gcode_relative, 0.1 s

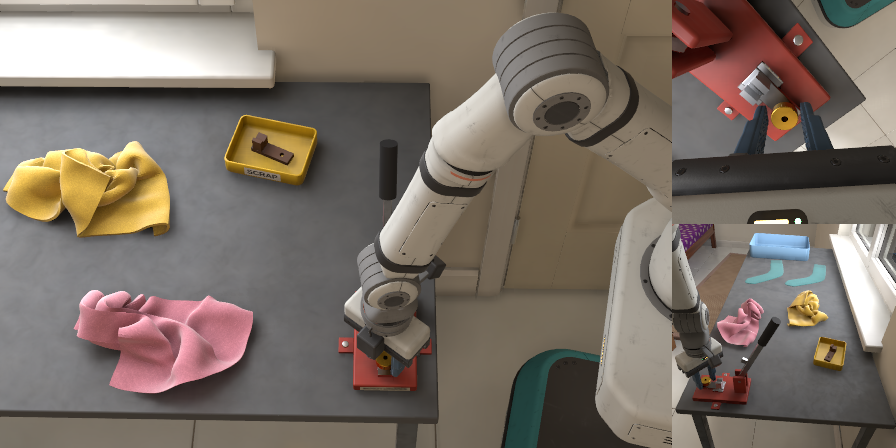R 457 160 42, 0 0 -100, -90 44 0, 34. Camera 325 853 1426, 15 -54 -83, -97 -24 -2

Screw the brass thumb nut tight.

G91 G1 X0.7 Y-0.5 Z-0.3 A0.0 B0.0 C11.5 S33.8
